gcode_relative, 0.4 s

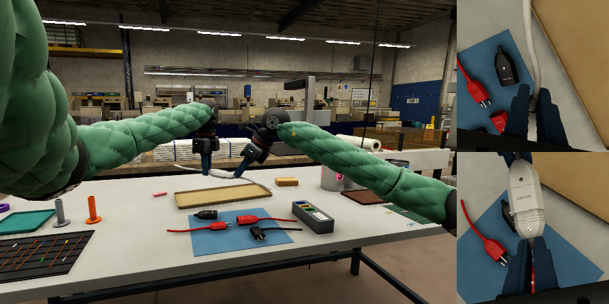R 827 -131 157, 40 40 -82, 70 -72 0, 5. L 916 -49 150, -1 0 -100, 69 -72 0, 10. Camera 147 189 368, 91 -38 -18, -39 -92 0

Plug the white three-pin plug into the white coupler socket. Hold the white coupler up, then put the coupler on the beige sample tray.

T1 G91 G1 X63.1 Y-38.0 Z-37.1 A0.1 B-0.1 C15.9 S0.0
T2 G91 G1 X36.7 Y-17.9 Z-35.7 A-0.2 B-0.3 C16.0 S0.4
